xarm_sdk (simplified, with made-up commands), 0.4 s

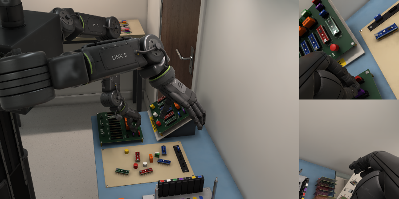R 560 -100 502, 0 0 -100, 100 0 0, 81, tips 13 -10 103, 18 89 104, 3 90 105, -11 90 102, -24 88 86. L 298 384 56, 0 0 -100, -81 -58 0, 0, tips 12 -37 103, 20 -41 105, 5 -42 104, -8 -35 49, -18 -34 44. Base. Camera 640 -829 1020, -19 82 -54, 97 24 3
right.set_servo_cartesian([559.6, -100.2, 502.5, -179.9, 0.1, 89.9])
right.set_gripper_position(850)
right.move_thumb(12.5, -10.4, 103.3)
right.move_index(17.7, 89.0, 104.3)
right.move_middle(3.3, 89.6, 105.3)
right.move_ring(-10.5, 89.9, 102.2)
right.move_little(-23.7, 87.8, 85.8)
left.set_servo_cartesian([298.4, 384.2, 56.4, 179.8, -0.1, -54.3])
left.set_gripper_position(0)
left.move_thumb(12.2, -37.4, 103.2)
left.move_index(19.7, -41.1, 105.1)
left.move_middle(4.7, -42.2, 104.1)
left.move_ring(-8.3, -34.6, 48.6)
left.move_little(-17.8, -34.4, 43.8)
base.move(0.0, 0.0, 0.0)

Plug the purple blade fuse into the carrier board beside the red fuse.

right.set_servo_cartesian([559.9, -100.1, 502.3, -179.9, 0.0, 89.9])
left.set_servo_cartesian([295.7, 382.0, 54.2, 179.9, -0.2, -60.6])
left.move_thumb(13.2, -39.4, 102.7)
left.move_index(19.2, -38.6, 104.1)
left.move_middle(5.2, -41.7, 104.1)
left.move_ring(-8.3, -35.7, 46.4)
left.move_little(-17.9, -35.2, 42.1)
base.move(0.1, 0.0, 0.0)
